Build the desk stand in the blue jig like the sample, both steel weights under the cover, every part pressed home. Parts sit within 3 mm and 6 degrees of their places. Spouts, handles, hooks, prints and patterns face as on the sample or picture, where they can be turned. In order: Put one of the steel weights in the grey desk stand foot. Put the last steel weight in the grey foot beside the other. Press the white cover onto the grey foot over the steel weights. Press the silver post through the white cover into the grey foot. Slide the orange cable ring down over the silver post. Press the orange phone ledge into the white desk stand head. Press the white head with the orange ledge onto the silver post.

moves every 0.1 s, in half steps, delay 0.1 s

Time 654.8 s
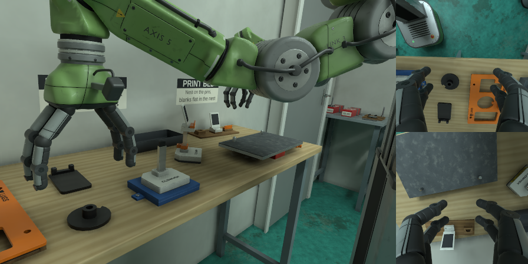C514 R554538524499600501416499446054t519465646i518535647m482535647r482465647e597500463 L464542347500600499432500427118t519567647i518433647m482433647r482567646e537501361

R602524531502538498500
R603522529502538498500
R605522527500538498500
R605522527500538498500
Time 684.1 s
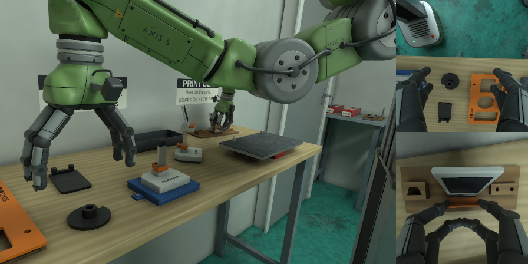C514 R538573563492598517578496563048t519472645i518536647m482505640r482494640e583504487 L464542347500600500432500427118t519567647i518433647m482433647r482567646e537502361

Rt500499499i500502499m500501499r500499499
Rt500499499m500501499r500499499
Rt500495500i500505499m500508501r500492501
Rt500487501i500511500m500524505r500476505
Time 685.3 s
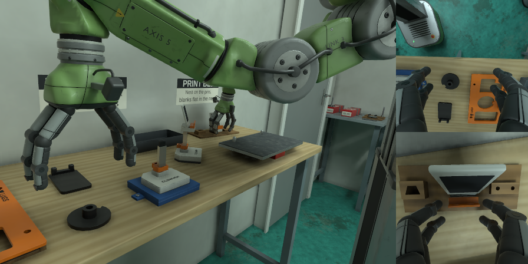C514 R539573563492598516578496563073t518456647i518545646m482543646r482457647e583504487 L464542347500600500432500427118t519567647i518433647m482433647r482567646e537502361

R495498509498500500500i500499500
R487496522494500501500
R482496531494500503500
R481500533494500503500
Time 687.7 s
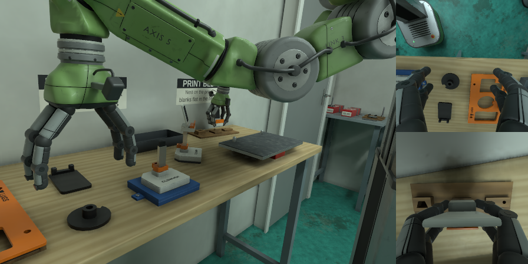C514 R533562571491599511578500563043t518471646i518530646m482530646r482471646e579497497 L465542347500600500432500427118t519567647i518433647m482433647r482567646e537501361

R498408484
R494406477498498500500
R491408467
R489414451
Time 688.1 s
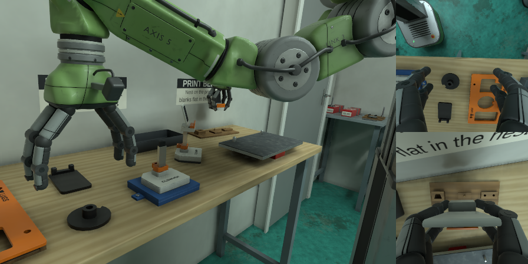C514 R532543566490599511577501564043t518471646i518530646m482530646r482471646e579492494 L464542347500600500432500427118t519567647i518433647m482433647r482567646e537501361

R485422438500498498500
R480440420
R476458407
R475474399498498500500
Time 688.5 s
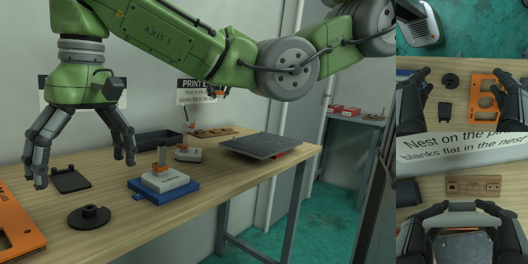C514 R528530550490599512577500564043t518471646i518530646m482530646r482471646e579490484 L465542347500600500432500427118t519567647i518433647m482433647r482567646e537501361

R472486395498496500500
R472492393498496498500
R472492393
R472492395498498500500
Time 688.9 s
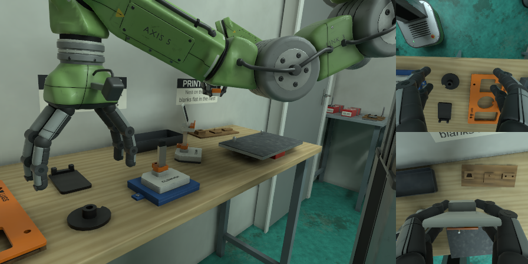C514 R522528531490599511575500566043t518471646i518530646m482530646r482471646e581491475 L464542347500600500432500427118t519567647i518433647m482433647r482567646e537501361

R472494393498496500500
R472492393
R474492395
R474492395498498500500e501506469
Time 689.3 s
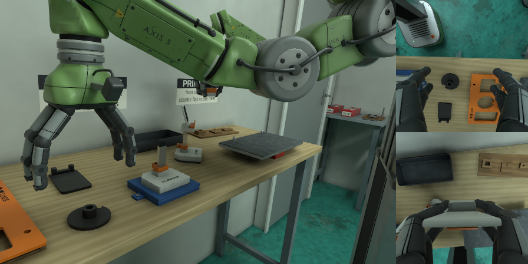C514 R515526505490599511574500567043t518471646i518530646m482530646r482471646e584493463 L464542347500600500432500427118t519567647i518433647m482433647r482567646e537501361

R472492393498496500500e498508472
R472492395e494502475
R472492395498496500500e492498477
R474492395e489496477
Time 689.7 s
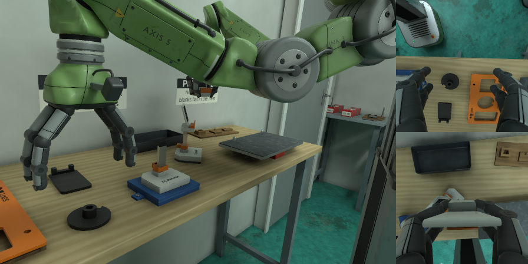C514 R508524482490599511572500569043t518471646i518530646m482530646r482471646e583493458 L464542347500600500432500427118t519567647i518433647m482433647r482567646e537501361

R474492397e484496476
R474490397500498500500e478494477
R472492397500496500500e474492476
R472492395498496500500
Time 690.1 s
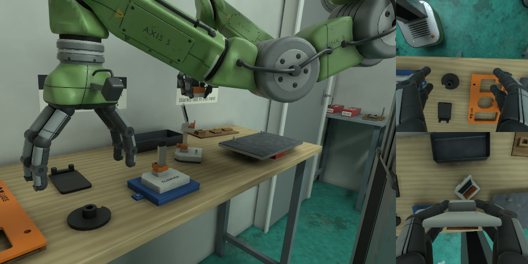C514 R503523463490599511571499570043t518471646i518530646m482530646r482471646e580493454 L464542347500600500432500427118t519567647i518433647m482433647r482567646e537501361

R474490397
R474490397498498500500
R474492397498496500500
R475496399e466484463
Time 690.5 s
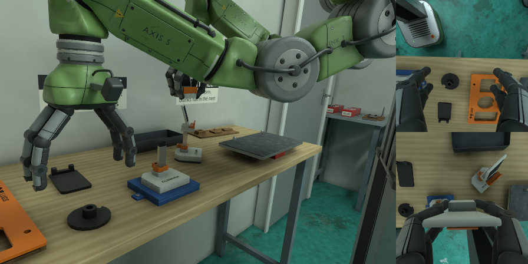C514 R496521437490599511570499572043t518471646i518530646m482530646r482471646e571489445 L464542347500600500432500427118t519567647i518433647m482433647r482567646e537501361

R475506403498498502500e468486462
R476524411498498502500
R480544420498496502500
R485560442
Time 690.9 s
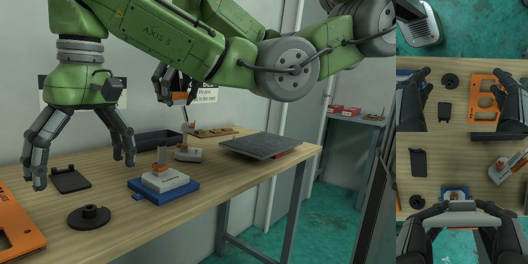C514 R490526417490599511568499573043t518471646i518530646m482530646r482471646e565489437 L464542347500600500432500427118t519567647i518433647m482433647r482567646e537501361

R491570465
R498562484
R502544498
R503524504
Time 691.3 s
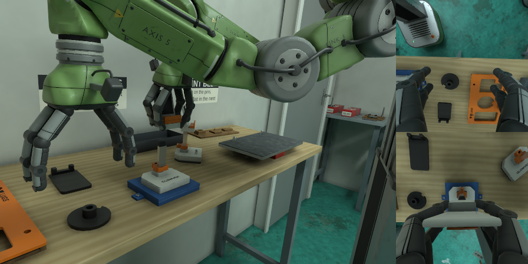C514 R489539412490599510568499573043t518471646i518530646m482530646r482471646e564496435 L464542347500600500432500427118t519567647i518433647m482433647r482567646e537501361

hold
hold
hold
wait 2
R505498503
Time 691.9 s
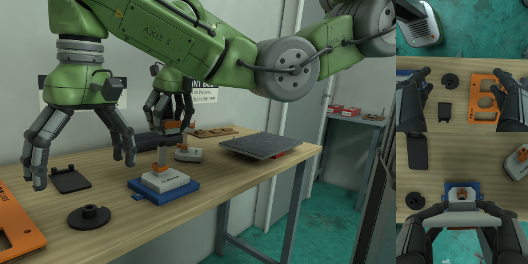C514 R488540412489599510568500573043t518471646i518530646m482530646r482471646e564497435 L464542347500600500432500427118t519567647i518433647m482433647r482567646e537501361

R505498505
hold
hold
hold
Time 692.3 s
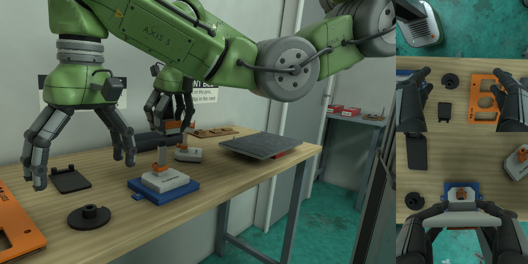C514 R489540413489599510568500573043t518471646i518530646m482530646r482471646e565497435 L464542347500600500432500427118t519567647i518433647m482433647r482567646e537501361

hold
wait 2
R500508502t500538481i500447468m500446467r500553468
R496520503t500540480i500445466m500444465r500554466
R495524505i500444465m500444464r500555466
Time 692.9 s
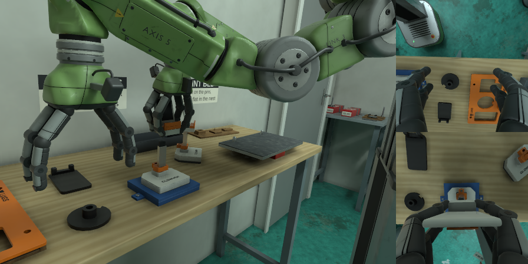C514 R488542413489599510568500573043t518471646i518530646m482530646r482471646e564498435 L464542347500600500432500427118t519567647i518433647m482433647r482567646e537501361

R495524505
R498518502
R500512500
R502510502
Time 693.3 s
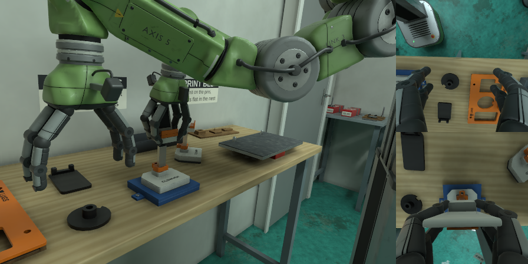C514 R487547413490599510568500573042t518471646i518530646m482530646r482471646e564500435 L464542347500600500432500427118t519567647i518433647m482433647r482567646e537501361

R504510501
R504510501
R504510499
R504512501
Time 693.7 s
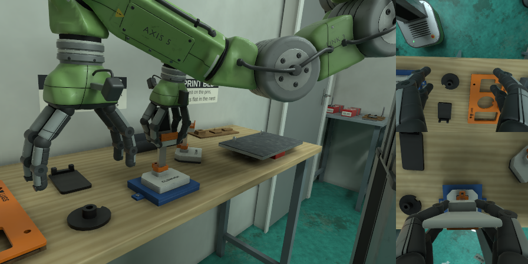C514 R487548413489599510568500573042t518472645i518530646m482530646r482471646e564501436 L465542347500600500432500427118t519567647i518433647m482433647r482567646e537501361

R504516501
R504520501
R502518502
hold
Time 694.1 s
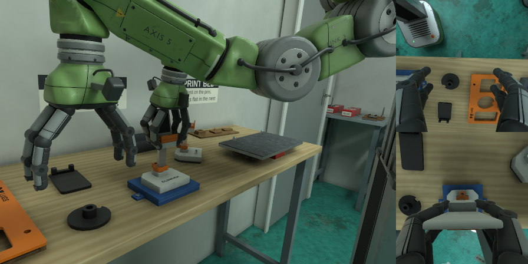C514 R487549413488599510568501573042t518472645i518530646m482530646r482472646e564501436 L465542347500600500432500427118t519567647i518433647m482433647r482567646e537501361

hold
hold
R504524501
R504530501
R504534501
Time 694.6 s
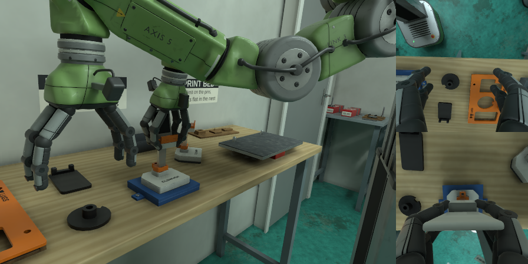C514 R487550413488599510568501573042t519472645i518531646m482530646r482472646e564501436 L465542347500600500432500427118t519567647i518433647m482433647r482567646e537501361

R504538501
hold
hold
hold
R504522501
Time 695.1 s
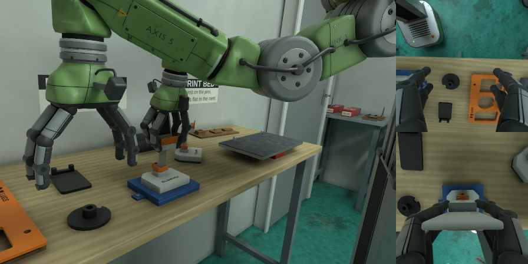C514 R487551413488599510568501573042t519472645i518530645m482530645r482472646e564502435 L465542347500600500432500427118t519567647i518433647m482433647r482567646e537501361

R504514501
R502506502
R502500502t500531487i500454478m500454478r500544478
R504500501t500511497i500482496m500482496r500517496
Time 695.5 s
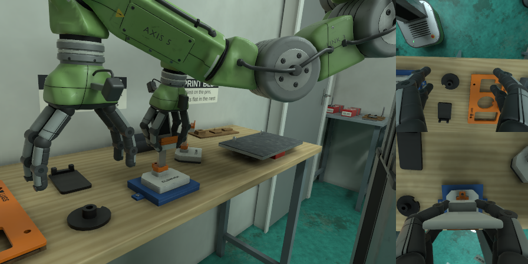C514 R487551413489599510568500573042t519472645i518530646m482530646r482472646e564501435 L464542347500600500432500427118t519567647i518433647m482433647r482567646e537501361

Rt500499500i500500501m500500501r500500501
Rt500499500i500501500m500501500r500499500
Rt500499500i500501500m500501500r500499500
Rt500499500i500501500m500501500r500499500
Rt500495500i500504500m500504500r500494500
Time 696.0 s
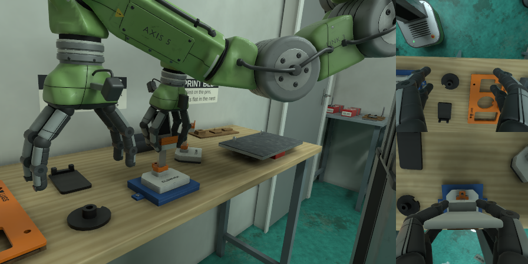C514 R487551413489599510568500573048t519469645i518533646m482533646r482469646e564501436 L464542347500600500432500427118t519567647i518433647m482433647r482567646e537501361

Rt500487501i500511500m500511500r500487500
Rt500487501i500511500m500511500r500487500
Rt500492501i500507500m500508500r500492500
Rm500503500
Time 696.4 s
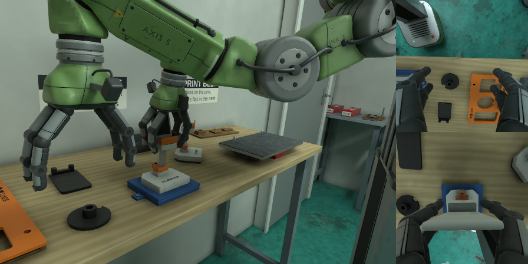C514 R487551413489599510568500573071t519456647i518543646m482543647r482457647e564501436 L464542347500600500432500427118t519567647i518433647m482433647r482567646e537501361

hold
R502496502
R502482502
R502464502
R504442501
